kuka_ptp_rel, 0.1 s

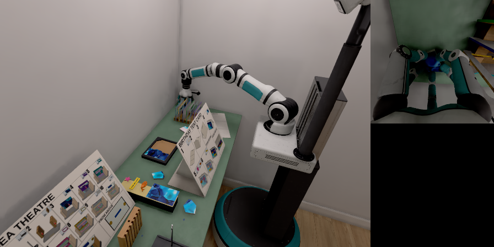R joints 26 68 45 0 66 -70, 716 -321 21, 0 0 -100, 72 69 0, 41, tips 0 -29 145, 23 -6 146, 17 20 145, -18 24 145, -24 -8 145. Torso joints 637. Base. Camera 195 1098 841, 28 -79 -55, -93 -37 4

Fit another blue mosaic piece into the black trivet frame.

PTP_REL {A1 0.00, A2 -0.18, A3 0.11, A4 0.00, A5 0.07, A6 0.00}
GRIP(25.7)
